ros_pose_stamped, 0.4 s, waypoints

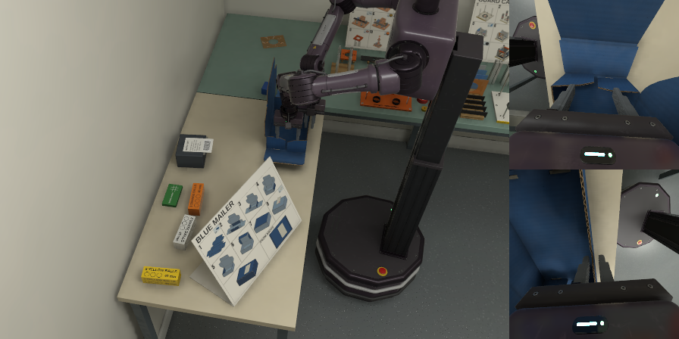R 378 -31 886, -2 13 -99, -99 -14 0, 17. L 443 78 906, -1 -1 -100, 99 14 -1, 71. Base. Camera 140 1502 2382, 19 -62 -76, -95 -30 0
right_pose: {position: {x: 0.3778, y: -0.0310, z: 0.8859}, orientation: {x: -0.754, y: 0.654, z: 0.051, w: 0.045}}
right_gripper: {position: 0.0167}
left_pose: {position: {x: 0.4429, y: 0.0783, z: 0.9056}, orientation: {x: -0.657, y: -0.754, z: 0.007, w: 0.002}}
left_gripper: {position: 0.0710}
base: {forward: 0.0000, left: 0.0000, turn_left: 0.000}

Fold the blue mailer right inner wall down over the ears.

right_pose: {position: {x: 0.3986, y: -0.0978, z: 0.9392}, orientation: {x: -0.678, y: 0.731, z: 0.058, w: 0.040}}
right_gripper: {position: 0.0000}
left_pose: {position: {x: 0.4431, y: 0.0820, z: 0.8941}, orientation: {x: -0.657, y: -0.754, z: 0.010, w: 0.008}}
left_gripper: {position: 0.0734}
base: {forward: 0.0001, left: 0.0000, turn_left: 0.000}
